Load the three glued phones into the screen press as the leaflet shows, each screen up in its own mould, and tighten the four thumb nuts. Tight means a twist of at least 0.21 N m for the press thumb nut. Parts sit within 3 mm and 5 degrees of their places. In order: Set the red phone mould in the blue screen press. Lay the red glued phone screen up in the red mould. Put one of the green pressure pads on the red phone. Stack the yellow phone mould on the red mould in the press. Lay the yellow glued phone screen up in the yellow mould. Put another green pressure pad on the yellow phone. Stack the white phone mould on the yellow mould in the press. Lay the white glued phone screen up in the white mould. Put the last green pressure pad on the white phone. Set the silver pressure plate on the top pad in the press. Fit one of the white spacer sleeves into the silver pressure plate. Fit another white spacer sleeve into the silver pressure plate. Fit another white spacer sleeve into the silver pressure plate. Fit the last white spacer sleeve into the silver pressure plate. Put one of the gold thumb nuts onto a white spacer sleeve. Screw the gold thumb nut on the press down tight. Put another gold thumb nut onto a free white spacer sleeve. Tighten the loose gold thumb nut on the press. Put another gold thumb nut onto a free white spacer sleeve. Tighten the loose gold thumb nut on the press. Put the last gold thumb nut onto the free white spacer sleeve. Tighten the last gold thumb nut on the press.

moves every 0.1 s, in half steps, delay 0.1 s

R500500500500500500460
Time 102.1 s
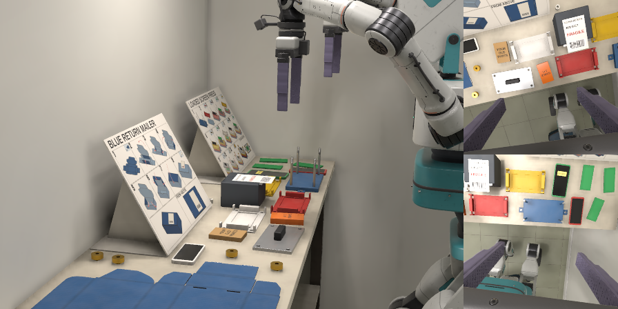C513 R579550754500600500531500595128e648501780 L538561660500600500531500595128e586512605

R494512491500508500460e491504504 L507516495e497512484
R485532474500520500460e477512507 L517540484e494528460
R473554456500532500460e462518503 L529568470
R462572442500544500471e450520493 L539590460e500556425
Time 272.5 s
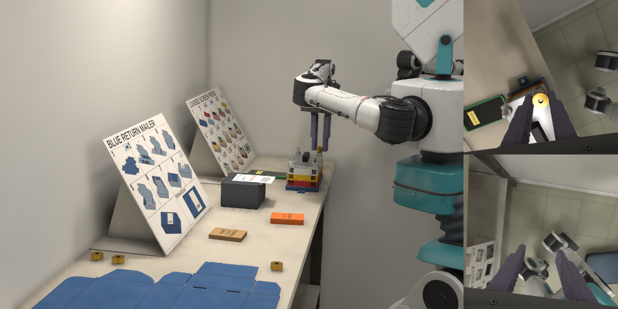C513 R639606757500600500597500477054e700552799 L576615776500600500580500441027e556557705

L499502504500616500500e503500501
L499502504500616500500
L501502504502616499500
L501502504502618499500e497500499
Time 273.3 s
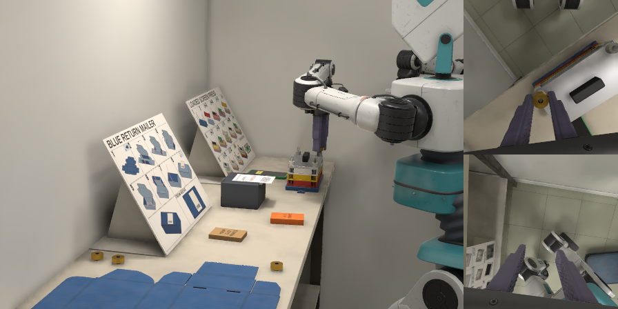C513 R639606756500600500597500478054e700551799 L576615777500600500429500430027e556558705

L501502502500614500500
L501504502500606500510
L501504502500568500508
L501502502500526500500
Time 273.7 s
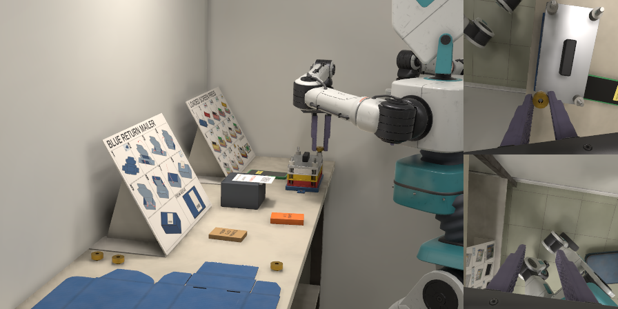C513 R639606756500600500597500477054e700551799 L576615777500600500400500495027e556559705

hold
hold
hold
hold
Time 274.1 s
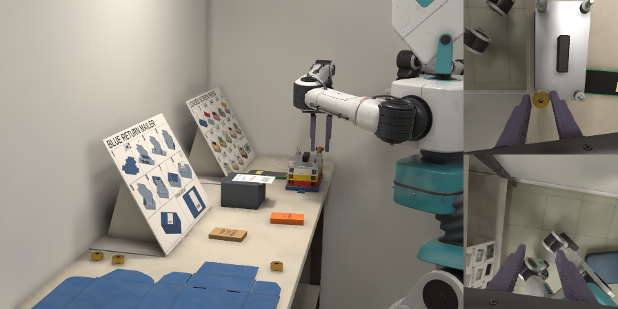C513 R639606757500600500597500478054e700551799 L576615777500600500400500507035e556559705

hold
L500500500500452500500e499494498
L498500501500404500500
L500500500500388500500
L499502498500386500500e500496500
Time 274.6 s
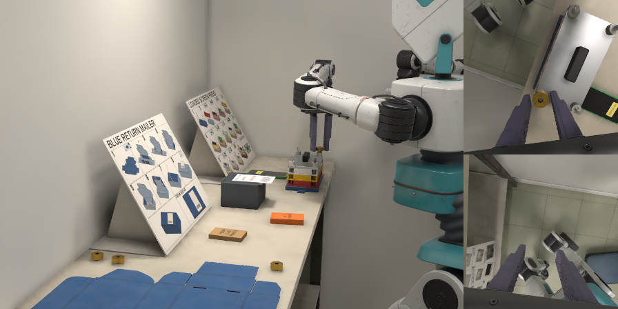C513 R639605757500600500597500478054e699551799 L576615777500600500407500462035e556558705

L499500498500386500500
L500500500500386500500
L500500500500386500500
L500500500500386500500e500492500
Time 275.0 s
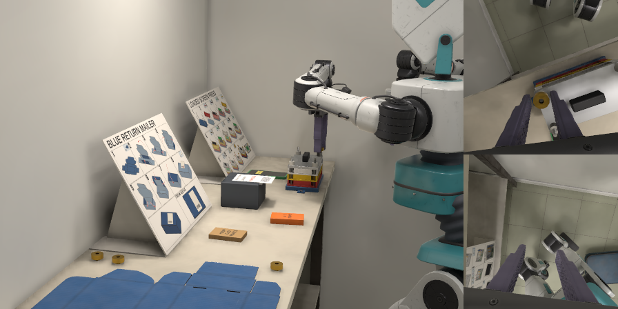C513 R639606757500600500597500478054e700551799 L576616777500600500467500405035e556558705

L500500500500386500500
L500500500500386500500
L500500500500386500500
L500500500500386500500e499496498
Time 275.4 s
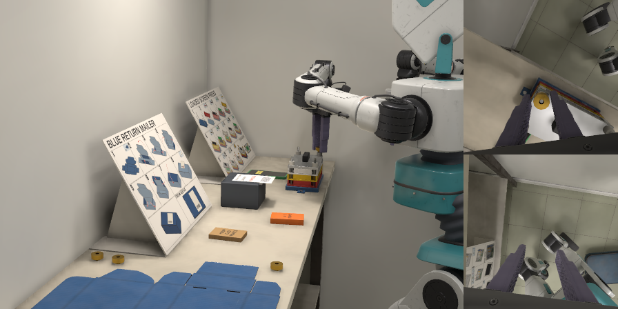C513 R639606757500600500597500478054e699551799 L576616777500600500550500413035e556557705

L500500500500386500500
L500500500500386500500
L500500500500386500500
L502500499500388500500e499496498
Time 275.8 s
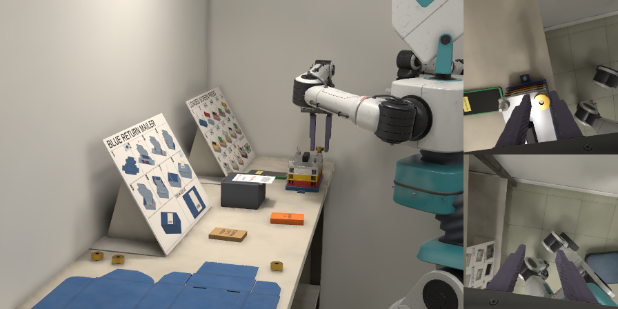C513 R639606757500600500597500478054e700551799 L576616777500600500598500481035e556557705

L500500500500388500500
L500500500500386500500e503492501
L500500500500386500500
L500498500500386500500
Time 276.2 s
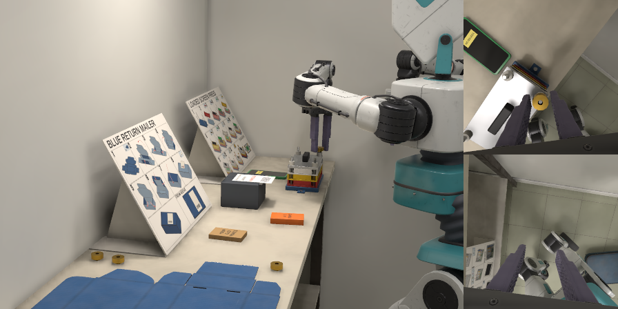C513 R639606757500600500597500477054e700551799 L576616777499600500579500561035e556556705

L500500500499386498500e499496498
L500502500499386498500
L500500500500386500500
L500500500501394502481
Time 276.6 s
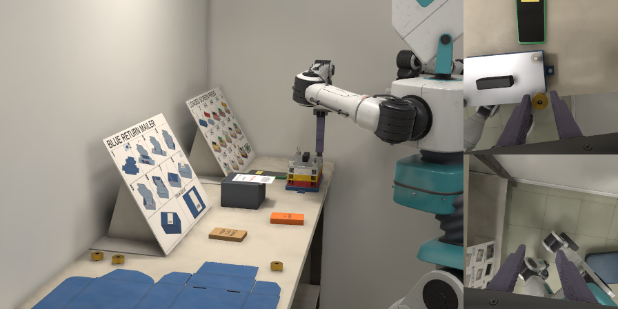C513 R639606757500600500597500478054e699551799 L576616777500600500506500600035e556555705

L500500500500434500500e499494498
L500500500500476500500
hold
hold
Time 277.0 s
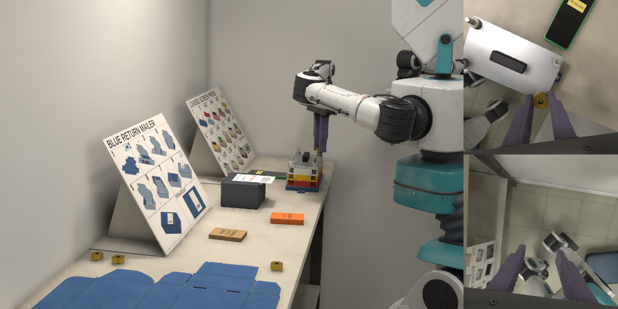C513 R639605756500600500597500478054e700551799 L576616777500600499466501594026e556555705

hold
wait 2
L499500503502548499500
L499500503502596499500
L499500503502614499500
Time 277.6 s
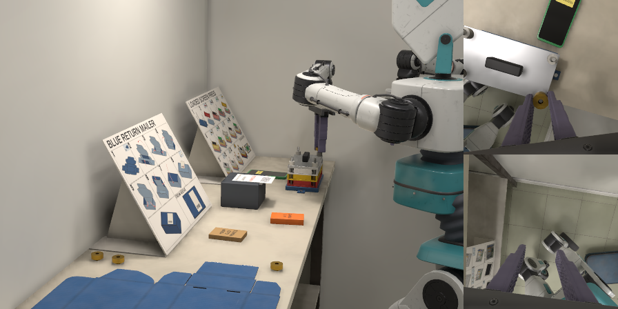C513 R639606756500600500597500478054e700551799 L576616777500600499489501599025e556555705

L499500503502616499500e497500499
L499500503502616499500
L499500503502616499500
L499500503502616499500
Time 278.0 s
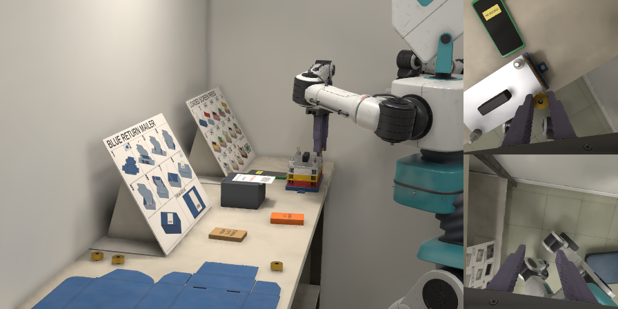C513 R639605756500600500597500478054e700551799 L576616777500600500567500574025e556556705

L499500503502616499500e501498502
L499500504500616500500
L499500504500616500500
L499500504502616499500
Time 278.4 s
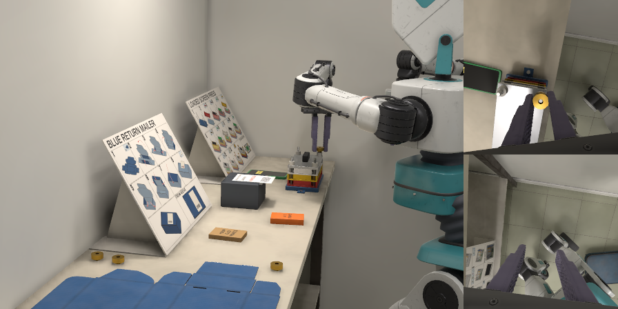C513 R639606756500600500597500477054e700552799 L576616776500600499600500498025e556557705

L499500504502616499500e497500499
L499500504502616499500
L501500504501616497500
L501500504499616498500
